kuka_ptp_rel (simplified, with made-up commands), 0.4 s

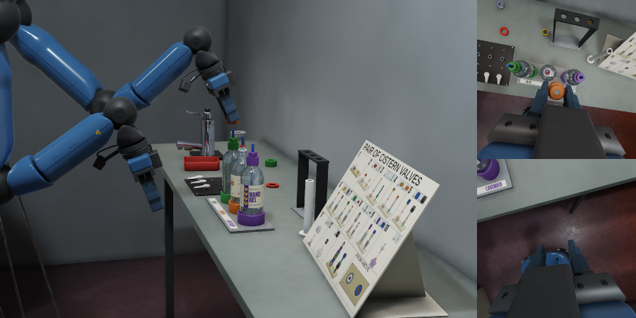R joints 6 -9 135 1 -106 -3, 414 -250 952, 34 -2 -94, -5 -100 0, 46. L joints -25 42 90 -11 -109 19, 655 -10 1112, 42 -1 -91, 0 -100 1, 32. Torso joints 705. Base. Camera 237 -1655 1383, 25 94 -23, 97 -25 2

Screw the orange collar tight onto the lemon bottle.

R: PTP_REL {A1 -3.56, A2 -0.64, A3 -0.53, A4 -1.15, A5 4.21, A6 3.08}
R: GRIP(84.4)
L: PTP_REL {A1 1.22, A2 -0.04, A3 -1.68, A4 0.60, A5 1.92, A6 -0.63}
L: GRIP(26.4)
